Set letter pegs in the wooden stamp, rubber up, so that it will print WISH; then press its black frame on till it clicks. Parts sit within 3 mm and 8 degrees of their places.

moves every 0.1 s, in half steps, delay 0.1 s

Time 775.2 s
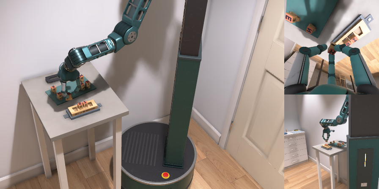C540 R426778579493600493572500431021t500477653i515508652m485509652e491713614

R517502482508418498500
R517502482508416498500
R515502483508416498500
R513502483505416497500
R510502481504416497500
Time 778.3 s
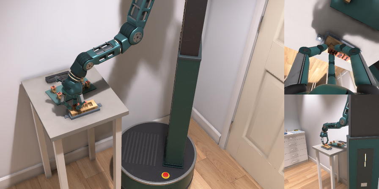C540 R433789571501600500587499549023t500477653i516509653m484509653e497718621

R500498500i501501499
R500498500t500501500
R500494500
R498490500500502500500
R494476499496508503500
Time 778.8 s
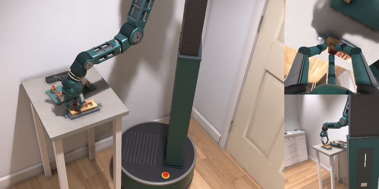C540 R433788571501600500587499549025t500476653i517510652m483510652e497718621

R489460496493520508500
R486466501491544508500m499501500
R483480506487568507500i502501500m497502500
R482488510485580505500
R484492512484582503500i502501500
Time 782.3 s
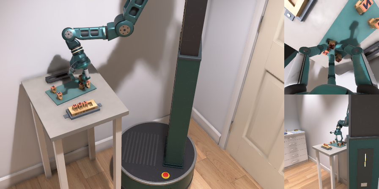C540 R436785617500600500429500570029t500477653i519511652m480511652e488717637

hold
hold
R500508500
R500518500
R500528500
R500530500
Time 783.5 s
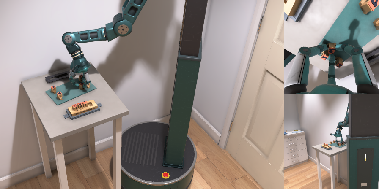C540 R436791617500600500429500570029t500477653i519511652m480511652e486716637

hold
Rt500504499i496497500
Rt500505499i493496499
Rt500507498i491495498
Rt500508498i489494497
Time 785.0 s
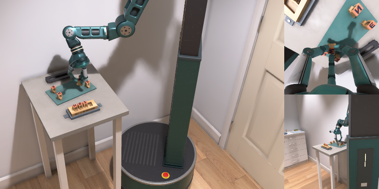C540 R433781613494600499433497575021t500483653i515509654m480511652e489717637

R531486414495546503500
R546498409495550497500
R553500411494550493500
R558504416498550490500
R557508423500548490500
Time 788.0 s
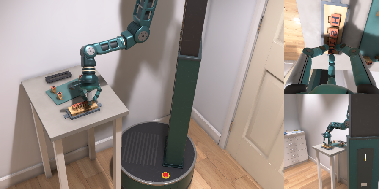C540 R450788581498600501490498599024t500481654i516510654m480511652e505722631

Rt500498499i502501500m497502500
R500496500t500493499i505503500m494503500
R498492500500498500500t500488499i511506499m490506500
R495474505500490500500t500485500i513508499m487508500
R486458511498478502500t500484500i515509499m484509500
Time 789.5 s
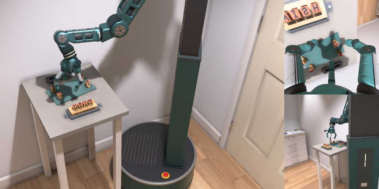C540 R419777596474596491405476521085t500449653i543525653m455526652e481712627

R456494542523422512500
R462496545524422507500
R471500547525420503500
R478502550525420501500
R482504551524420499500
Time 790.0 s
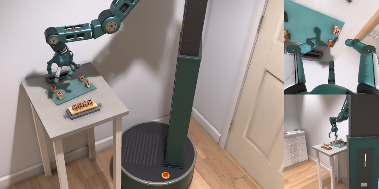C540 R408776608474596490419473448085t500449653i544525653m455526652e471706625

R489508553525420495500
R493510553523420491500
R495508554520420490500
R497506554518420490500
R497504554516420488500
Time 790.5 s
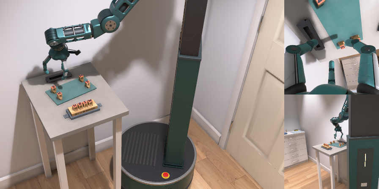C540 R406778623488599495475492403085t500449653i544525653m455526652e470705626

R495502552514418489500
R492502551510420490500
R488502541507432492500
R488502531503448495500
R493502516502472500500
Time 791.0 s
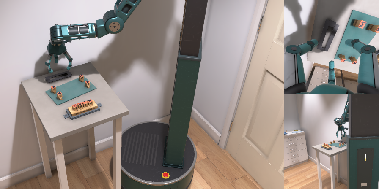C540 R404778635499600499542500409085t500449653i544525653m455526652e475710632

hold
R500500500
R500500500500500500500
hold
hold
hold
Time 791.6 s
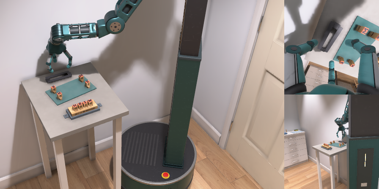C540 R403779637499600500549500413085t500449653i544525653m455526652e477711633

R500510500e500510500
R500526500e500526500
R500540500e500540500
R500542500e500544500
R500536500e502538500
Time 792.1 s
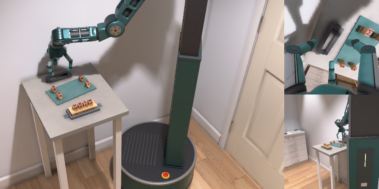C540 R404785637499600500549500413085t500449653i544525653m455526652e477715633

R500520500e502522500
hold
hold
hold
hold
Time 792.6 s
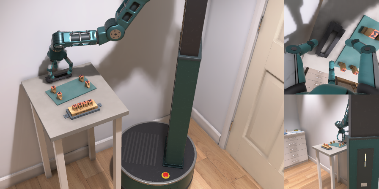C540 R404789637499600500549500413085t500449653i544525653m455526652e477721633

R498512498
R496522499502498500500
R496530501
R498534500
R500534500
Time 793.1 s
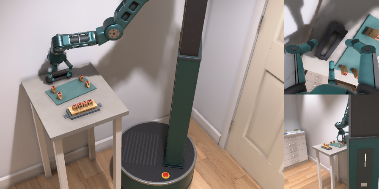C540 R403794637500600501550501413085t500449653i544525653m455526652e475719632

R500526500
R500514500
hold
hold
Rt500508500m508496500
Ri489494499
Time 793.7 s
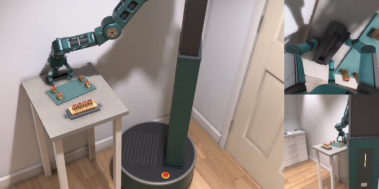C540 R403798637500600501550501413085t500449653i544525653m456526652e473718632

Ri483490498
Ri483490498
Rt500504499m503498500
Rt500507499m504498500
Rt500510498m502499500
Rt500512497
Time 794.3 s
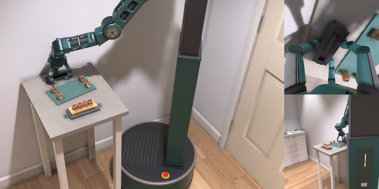C540 R403798637499600501550501413066t500454653i531518652m463521653e473718632

Rt500514497
Rt500516496m501499499
hold
hold
R500474500
R502446498500500498500t500502500m501500500
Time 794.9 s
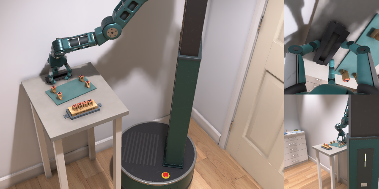C540 R403798637500600501550501413066t500456652i532518652m463522652e474719632

R510424488498500498500t500503501m501499501
R519420472495500497500t500504501
R532438448494500493500t500508500m502499501
R544464427494500491500t500511499
R552486416492502489500t500513498m502499500
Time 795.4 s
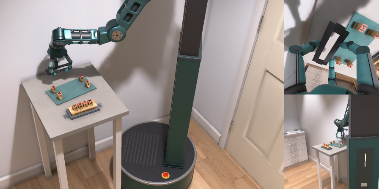C540 R407781631502600498550497413066t500455654i531518652m463521653e479722631

R553496411490502490500
R553500413489502488500
R553502413491502488500
R553500413492502489500
R553500413490500490500
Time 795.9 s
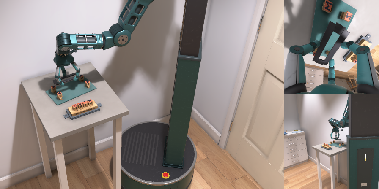C540 R421779608511599490548486413066t500456654i531518652m463521653e484723624

R553500413490500490500
R553502413490502490500
R554504415490502490500
R550508418490502490500
R538518437492500491500
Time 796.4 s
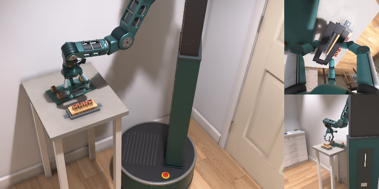C540 R436780584519597482545475414066t500456654i531518652m463521653e487723617

R524526460495500495500
R512518481
hold
hold
hold
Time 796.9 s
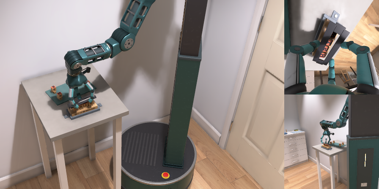C540 R442784574522595478544470415066t500456654i531518652m463521653e488722613

hold
R500504500496502501500
R500510500494504501500
R500512500
R500510502
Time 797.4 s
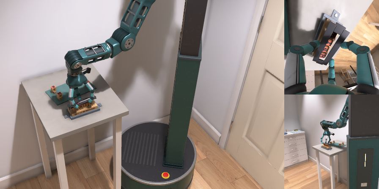C540 R442785574522595476543468415066t500456654i531518652m463521653e488722614

R502506502500500502500
R505504503
R505504503496502509500
R505506503493502514500
R504504499494502511500
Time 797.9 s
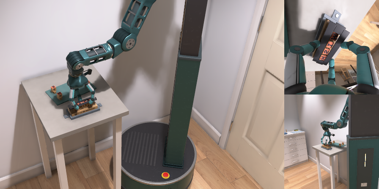C540 R442787574519595474543468415066t500456654i531518652m463521653e490724616

R503502495501500506500
R501502494507500505500
R499502494512500508500
R501502496512500508500
R502504498511500506500
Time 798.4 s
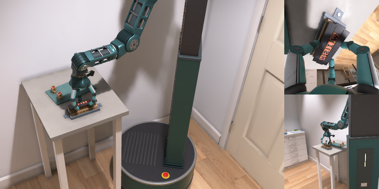C540 R443787574511597476545474414066t500456654i531518652m463521653e494725616

R502506498514500507500
R502506498518500508500
R499506496522500508500
R499506496522500508500
R500504498515500505500
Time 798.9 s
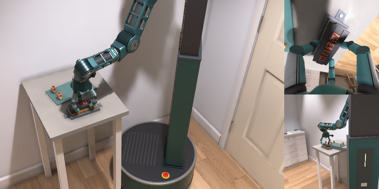C540 R443789573504600493546492412066t500456654i531518652m463521653e493722609

hold
R500498500
hold
hold
hold
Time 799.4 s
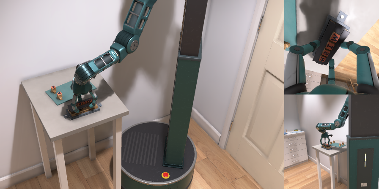C540 R443789573502600498546497411066t500456654i531518652m463521653e493721608

R500504500
R500508498502500500500
R498510498504500499500
R500508500504498499500
R505506503
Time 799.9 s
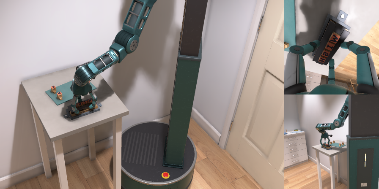C540 R443791573502600499546498411066t500456654i531518652m463521653e492721607

R505504503500500502500
R502506502497500505500
R500506500497500507500
R500506500497500505500t500503499m500500499
R500504500496500503500t500504498m501500498
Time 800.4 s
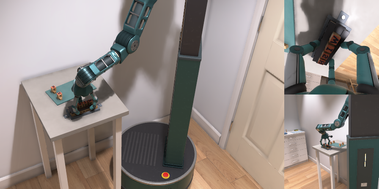C540 R443792573500600499547499412066t500456654i531518652m463521653e493722608

Rt500506496m501500497
Rt500509496
R500502500500500500500t500511496m501499498
Rt500512498i495497499m501499500
Rt500505500i498499500
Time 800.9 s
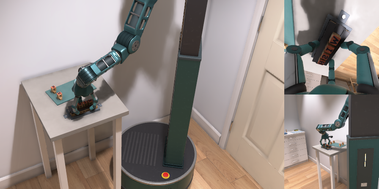C540 R443793573498600498547499412066t500455651i531518652m463522651e494722608

Rt500499500i501500500m500500501
Rt500498500m499500500
Rt500498500i501501500m498501500
Rt500498500i502501500m497502500
Rt500496500i504502500m496502500
Rt500491501i515509500m491505501
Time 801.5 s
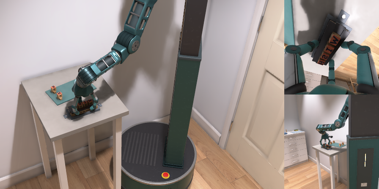C540 R443793573498600498547499412070t500452651i533519652m461522651e494722608

Rt500486501i521512500m487507501
Rt500483501i521512500m484509501
Rt500482500i518510500m484509500
Rt500489500
Rt500496500
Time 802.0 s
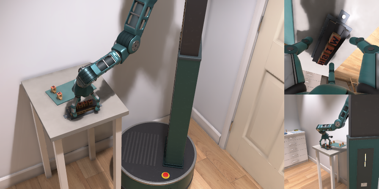C540 R443793573498600498547499412115t500432653i556532653m444532653e494722609

Rm498501500
hold
hold
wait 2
R500498500
R500492500
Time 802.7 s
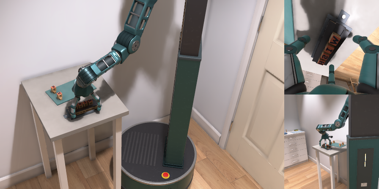C540 R443793573498600498547499412127t500428653i562536653m438536652e494722609

R500486502
R498482502
R499480504
R495484507
R492490512502498500500
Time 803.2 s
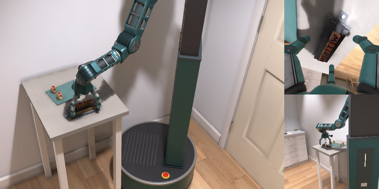C540 R443789574498600498547499412127t500428653i562536653m438536652e494723609

R488496519
R483498528502496500500
R480500533502496498500
R480500533502496498500
R483502528
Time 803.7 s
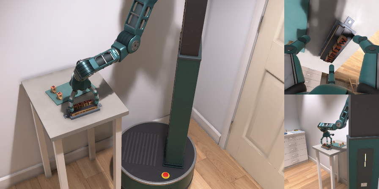C540 R439788579499600499549499413127t500428653i562536653m438536652e494724612

R490502519502498500500
R496506509
R498508502
R500506500
R500502500
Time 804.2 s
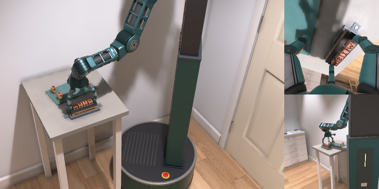C540 R437789584500600500550500414127t500428653i562536653m438536652e493724614

hold
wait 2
R500504500
R500508500
R500510500
R500514500
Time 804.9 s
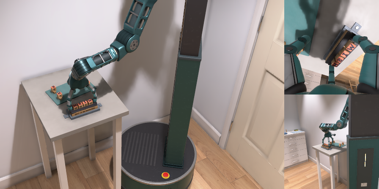C540 R437790584500600500550500414127t500428653i562536652m438536653e493724614

R500520500
R500524500i499499500
R502528502
R502530502i498499501
R502534502i497498502
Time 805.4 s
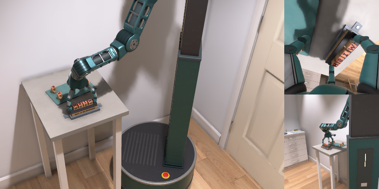C540 R437791584500600498551498414127t500428653i564537651m439535652e492724614

R497502496502500500500
Ri496497503m498501501
hold
Ri498499501
R502504502
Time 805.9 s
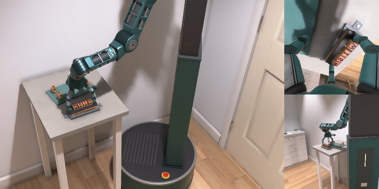C540 R436791583502600498551497414127t500428653i563536653m438536653e492724614

Ri498499500
R500494500m501500500
R500472500
R500444500
R498424500502500502500i501500500
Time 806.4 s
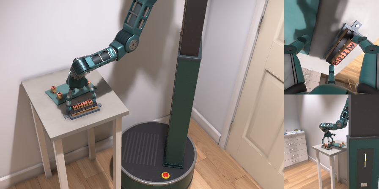C540 R436788583501600498551498414126t500428653i561535653m438536653e492724614

R489418494
R472422483502500502500
R466432483
R472444485
R486464493
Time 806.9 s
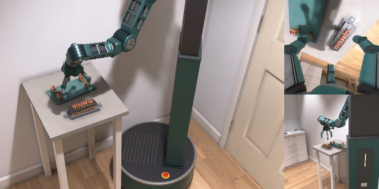C540 R432768581499600500551500414126t500428653i562536653m438536653e488721610

R496482499
hold
hold
R500502498
R500502498
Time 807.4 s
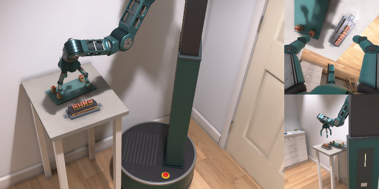C540 R430763580500600500551500414126t500428653i562536653m438536653e486719608

hold
hold
hold
hold
hold
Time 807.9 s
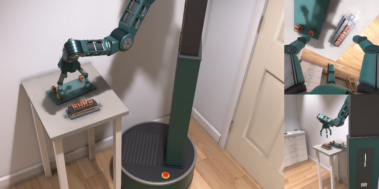C540 R430763580500600500551500414126t500428653i562536653m438536653e486719608

hold
hold
hold
hold
hold
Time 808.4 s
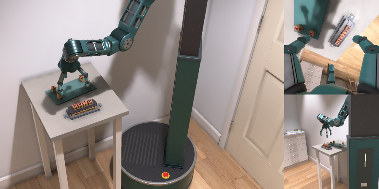C540 R430763580500600500551500414126t500428653i562536653m438536653e486719608

hold
hold
hold
hold
hold
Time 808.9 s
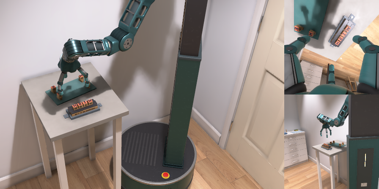C540 R430763580500600500551500414126t500428653i562536653m438536653e486719608

done
